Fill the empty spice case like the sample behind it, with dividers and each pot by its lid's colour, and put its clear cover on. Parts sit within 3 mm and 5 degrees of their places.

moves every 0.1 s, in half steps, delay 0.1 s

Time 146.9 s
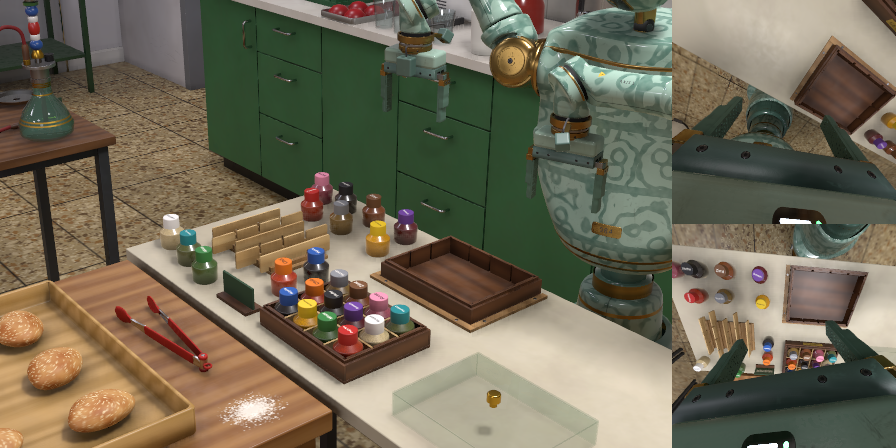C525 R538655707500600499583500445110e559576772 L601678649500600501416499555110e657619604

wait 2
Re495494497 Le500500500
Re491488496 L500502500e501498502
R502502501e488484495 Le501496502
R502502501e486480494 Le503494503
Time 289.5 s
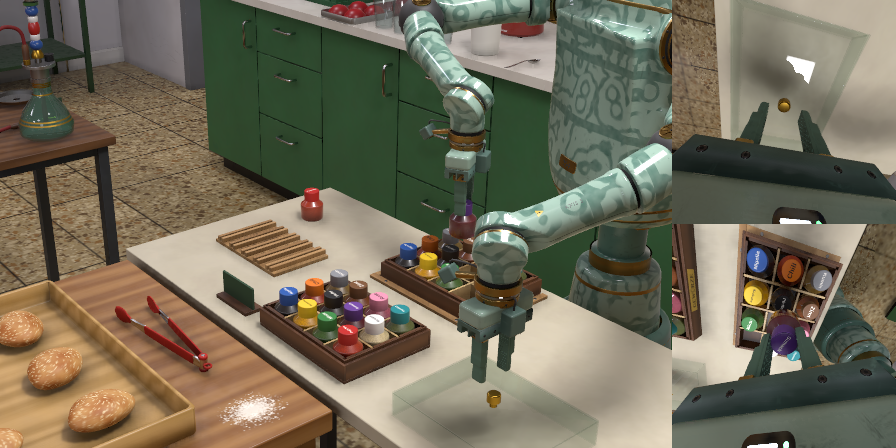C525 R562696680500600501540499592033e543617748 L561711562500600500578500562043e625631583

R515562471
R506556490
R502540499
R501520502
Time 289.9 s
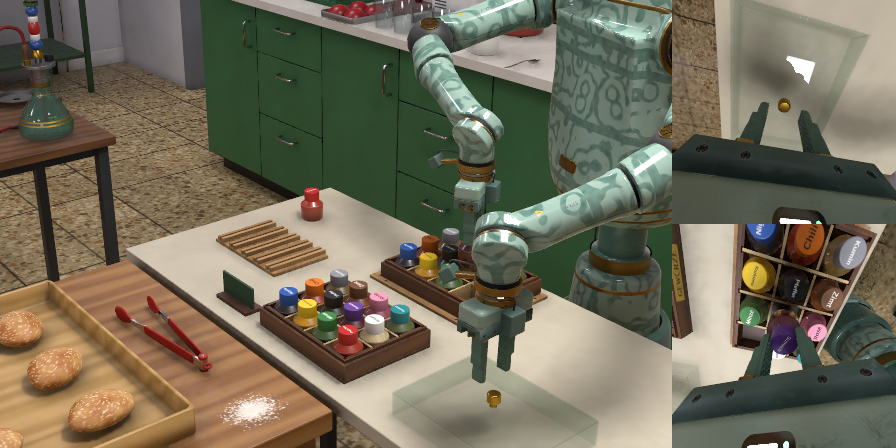C525 R565708674501600500540500592033e547627739 L561711562500600500578500562043e625631583

hold
hold
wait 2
R501504502
R501510502
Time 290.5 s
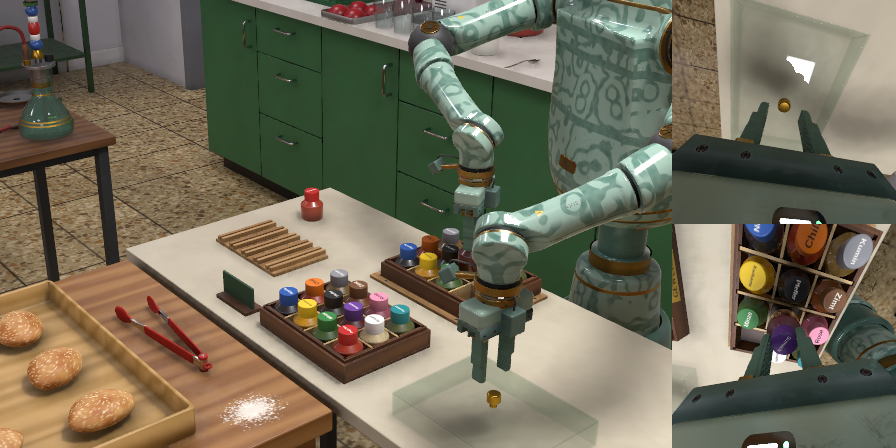C525 R565710674500600500540500592033e548628739 L561711562500600500578500562043e625631583

R501514502
R501516502
R501520502
R502526499
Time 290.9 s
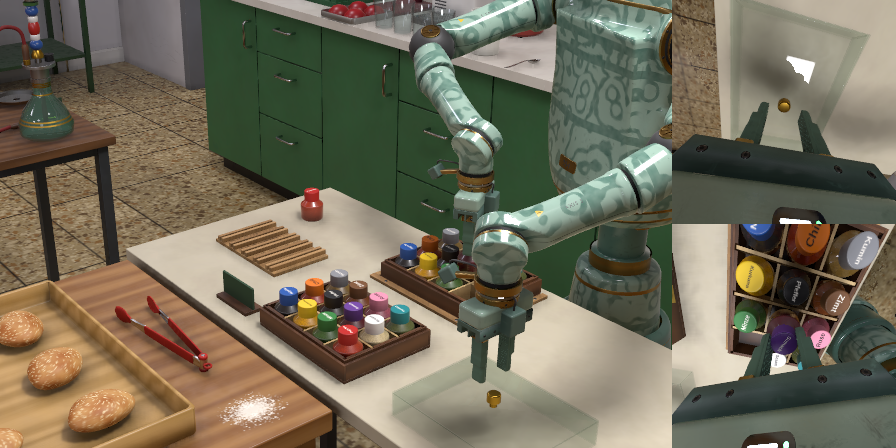C525 R565713674500600500540500592033e548631739 L561711562500600500578500562043e625631583

R502532499
R500532500
R501522502
R501512502
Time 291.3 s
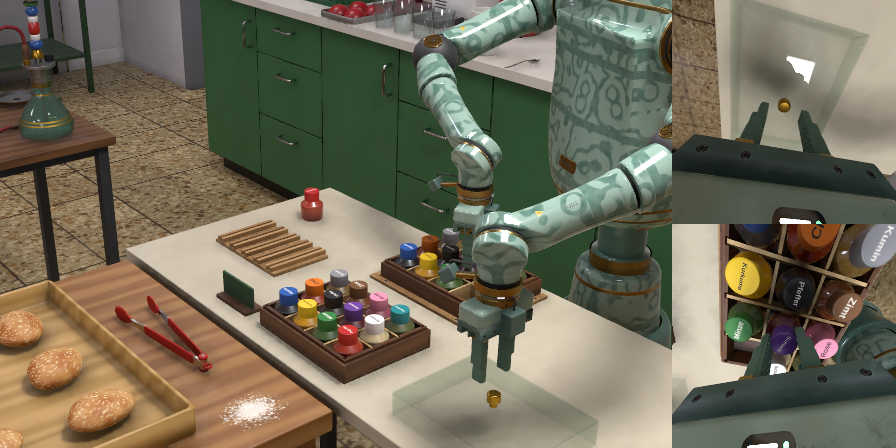C525 R565720674500600500540500592033e550635739 L561711562500600500578500562043e625631583

hold
hold
hold
R502502499500500500511
hold
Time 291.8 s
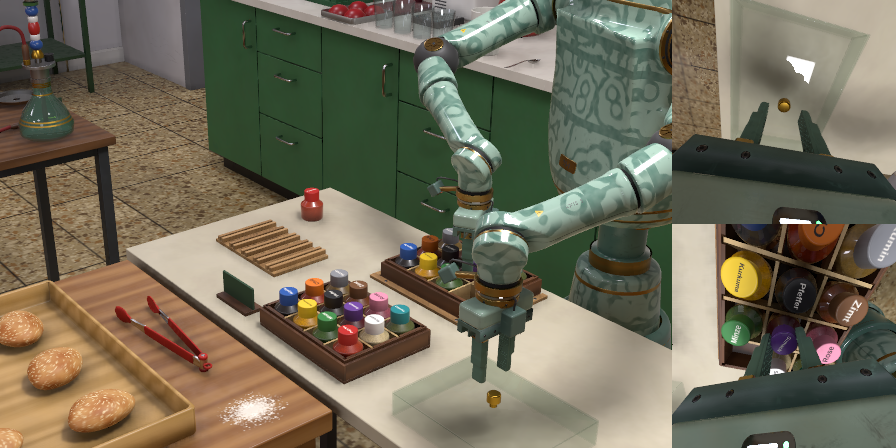C525 R565721674500600500540500592033e551636739 L561711562500600500578500562043e625631583

hold
R500498500
R500490500
R501474502
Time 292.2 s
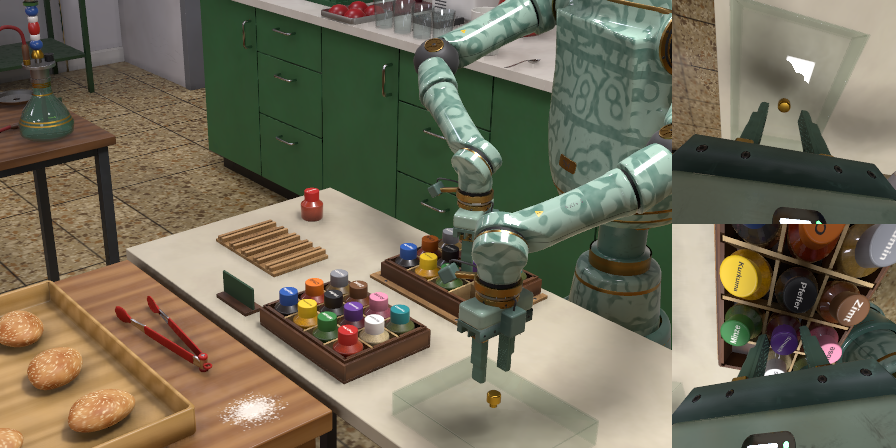C525 R565722674500600500540500592044e551637739 L561711562500600500578500562043e625631583

R499452502500500500511
R497428503
R488420516
R470430535
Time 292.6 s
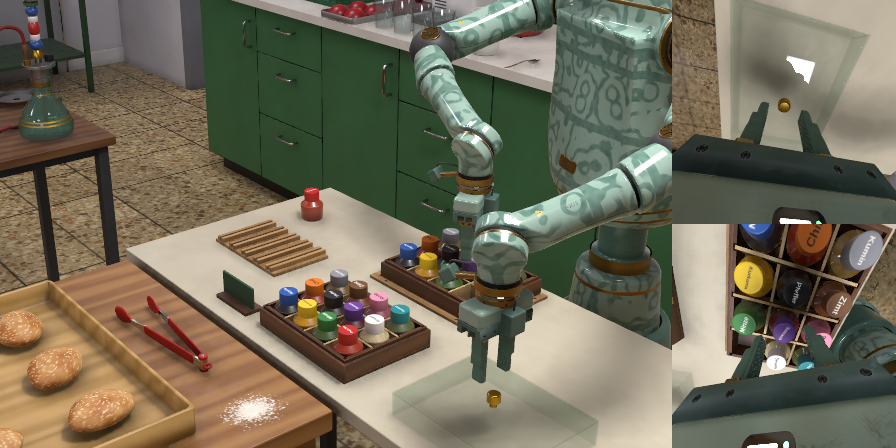C525 R564711674500600500540500592055e548630740 L561711562500600500578500562043e625631583

R453454555
R440480569
R432496577
R431500578
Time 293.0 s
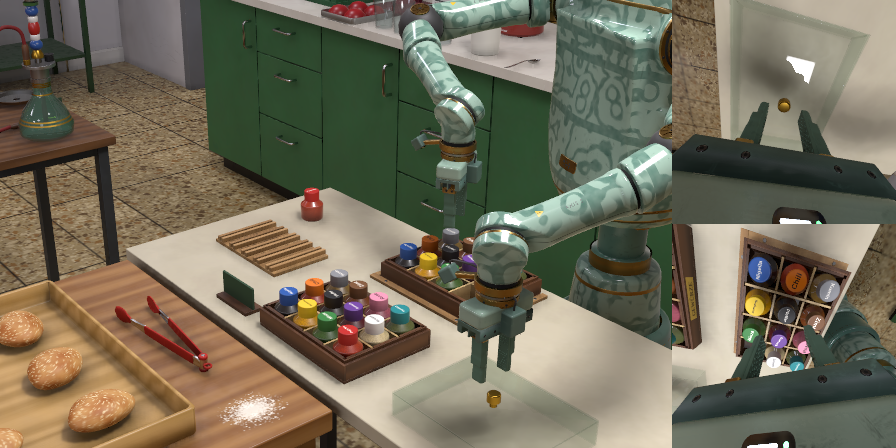C525 R555701685500600499540500592055e543622753 L561711562500600500578500562043e625631583

R432500577
R432500577
R432500577
R432500577
